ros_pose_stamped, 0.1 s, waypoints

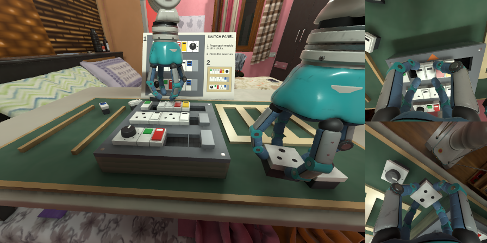R 341 -92 68, 1 1 -100, 1 100 1, 39, tips 0 -26 123, 27 0 123, 0 26 123, -26 0 123. L 504 149 94, 0 2 -100, 71 -70 -1, 38, tips 0 27 123, 25 0 123, 0 -25 123, -25 0 123. Camera 165 21 210, 84 21 -50, 24 -97 0
right_pose: {position: {x: 0.3405, y: -0.0918, z: 0.0685}, orientation: {x: 0.003, y: 1.000, z: 0.004, w: 0.006}}
right_gripper: {position: 0.0394}
right_thumb: {thumb_x: 0.0000, thumb_y: -0.0263, thumb_z: 0.1231}
right_index: {index_x: 0.0268, index_y: 0.0000, index_z: 0.1227}
right_middle: {middle_x: 0.0000, middle_y: 0.0265, middle_z: 0.1227}
right_ring: {ring_x: -0.0264, ring_y: 0.0000, ring_z: 0.1229}
left_pose: {position: {x: 0.5039, y: 0.1488, z: 0.0938}, orientation: {x: -0.923, y: -0.385, z: -0.002, w: 0.009}}
left_gripper: {position: 0.0381}
left_thumb: {thumb_x: 0.0000, thumb_y: 0.0267, thumb_z: 0.1228}
left_index: {index_x: 0.0248, index_y: 0.0000, index_z: 0.1226}
left_middle: {middle_x: 0.0000, middle_y: -0.0247, middle_z: 0.1227}
left_ring: {ring_x: -0.0248, ring_y: 0.0000, ring_z: 0.1225}

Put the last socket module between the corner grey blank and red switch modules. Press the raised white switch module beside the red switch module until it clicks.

right_pose: {position: {x: 0.3454, y: -0.0701, z: 0.0885}, orientation: {x: 0.007, y: 1.000, z: 0.004, w: 0.007}}
right_gripper: {position: 0.0244}
right_thumb: {thumb_x: 0.0000, thumb_y: -0.0147, thumb_z: 0.1188}
right_index: {index_x: 0.0108, index_y: 0.0000, index_z: 0.1165}
right_middle: {middle_x: 0.0000, middle_y: 0.0115, middle_z: 0.1171}
right_ring: {ring_x: -0.0103, ring_y: 0.0000, ring_z: 0.1164}
left_pose: {position: {x: 0.5380, y: 0.1777, z: 0.0938}, orientation: {x: -0.980, y: -0.201, z: -0.006, w: 0.007}}
left_gripper: {position: 0.0441}
left_thumb: {thumb_x: 0.0000, thumb_y: 0.0287, thumb_z: 0.1228}
left_index: {index_x: 0.0294, index_y: 0.0000, index_z: 0.1229}
left_middle: {middle_x: 0.0000, middle_y: -0.0284, middle_z: 0.1230}
left_ring: {ring_x: -0.0294, ring_y: 0.0000, ring_z: 0.1228}
